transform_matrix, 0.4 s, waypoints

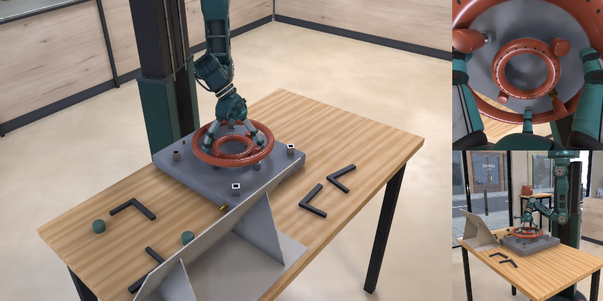R 199 -215 108, -1 0 -100, -99 16 1, 148, tips 0 -98 144, 82 47 148, -83 48 146. Base. Camera 584 -1194 809, -31 76 -57, 94 35 -5
matrix: -0.156 -0.988 -0.011 0.199 -0.988 0.156 0.001 -0.215 0.001 0.011 -1.000 0.108; gripper: 0.148; thumb: 0.000 -0.098 0.144; index: 0.082 0.047 0.148; middle: -0.083 0.048 0.146
base: 0.000 0.000 0.000

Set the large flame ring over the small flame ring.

matrix: -0.156 -0.988 -0.010 0.199 -0.988 0.156 0.000 -0.215 0.002 0.009 -1.000 0.100; thumb: 0.000 -0.117 0.131; index: 0.098 0.058 0.134; middle: -0.099 0.057 0.134
